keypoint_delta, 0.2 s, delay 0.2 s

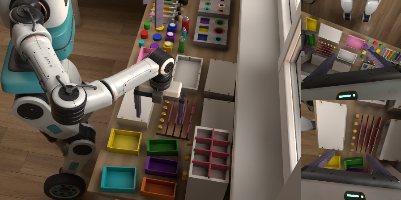R 32 1003 778, 0 100 0, 97 0 -23, 128. L 8 785 1068, 1 100 0, -30 0 95, 128. Base. Camera 1090, 0 76 65, 100 0 0

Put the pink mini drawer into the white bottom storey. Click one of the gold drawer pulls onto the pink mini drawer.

R503515500546501490458500511 L477618538492500401505500595
